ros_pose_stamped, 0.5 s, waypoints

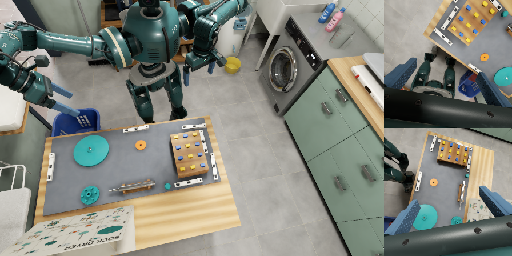R 314 -469 505, 29 50 -82, 95 -5 30, 110. L 415 -21 463, 0 0 -100, 0 -100 0, 110. Base. Camera 837 -418 1070, -35 34 -87, 59 80 7
right_pose: {position: {x: 0.3145, y: -0.4695, z: 0.5048}, orientation: {x: -0.663, y: -0.684, z: -0.295, w: 0.075}}
right_gripper: {position: 0.1100}
left_pose: {position: {x: 0.4153, y: -0.0209, z: 0.4631}, orientation: {x: 1.000, y: 0.000, z: 0.000, w: 0.000}}
left_gripper: {position: 0.1100}
base: {forward: 0.0000, left: 0.0000, turn_left: 0.000}

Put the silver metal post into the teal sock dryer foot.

right_pose: {position: {x: 0.3596, y: -0.5242, z: 0.4118}, orientation: {x: -0.860, y: -0.300, z: -0.320, w: 0.260}}
left_pose: {position: {x: 0.4155, y: -0.0209, z: 0.4632}, orientation: {x: 1.000, y: 0.000, z: 0.000, w: 0.000}}
base: {forward: 0.0002, left: -0.0001, turn_left: 0.000}
